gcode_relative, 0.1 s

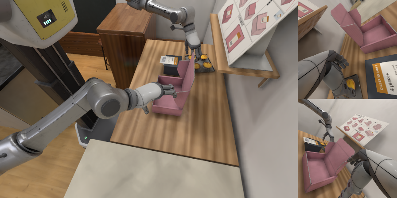R 581 -151 1038, 27 27 -93, 65 66 38, 104, tips 9 -10 133, 25 113 135, 6 113 135, -12 113 131. L 683 302 935, 11 8 -99, -59 81 0, 75, tips 11 -5 134, 25 -97 136, 7 -96 135, -11 -98 132. Base. Camera 642 -453 1478, -18 56 -81, 96 27 -3

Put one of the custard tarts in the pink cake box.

T2 G91 G1 X15.2 Y8.6 Z-10.0 A-0.1 B-0.3 C1.5 S75.0
